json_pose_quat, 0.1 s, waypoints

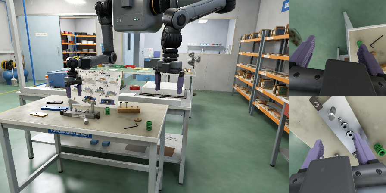R 332 -259 145, 0 0 -100, -100 10 0, 66. L 369 423 286, 0 0 -100, 0 -100 0, 94. Base. Camera 1094 741 463, -83 -50 -26, -52 85 2
{"right": {"position": [0.332, -0.259, 0.145], "rotation": [0.002, -0.672, 0.740, -0.001], "gripper": 0.066}, "left": {"position": [0.369, 0.423, 0.286], "rotation": [0.001, 1.000, 0.000, 0.000], "gripper": 0.094}, "base": [0.000, 0.000, 0.000]}

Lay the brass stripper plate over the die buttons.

{"right": {"position": [0.377, -0.322, 0.151], "rotation": [0.000, -0.685, 0.728, 0.000]}, "left": {"position": [0.369, 0.424, 0.287]}}
